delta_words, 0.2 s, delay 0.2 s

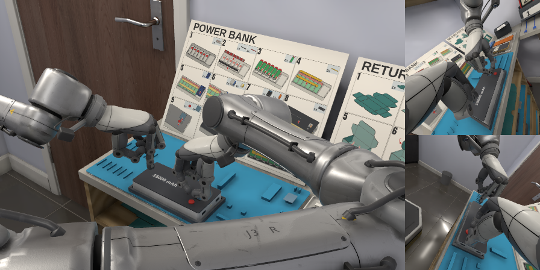R -22 545 650, -11 99 -4, -78 -6 62, 0, tips 18 41 122, 19 60 123, 7 48 75, -11 44 68. L -110 521 717, 26 96 4, -95 26 -16, 0, tips 22 -48 87, 19 -49 134, 6 -47 80, -11 -44 71. Base. Camera 604, 0 53 85, 100 0 0

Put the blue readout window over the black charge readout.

R left 2 up 3 tipaway 0 open 5t499494500i499506500m500500503r500500503 L right 0t500500500i499498500m500500501r500500500 B500500500
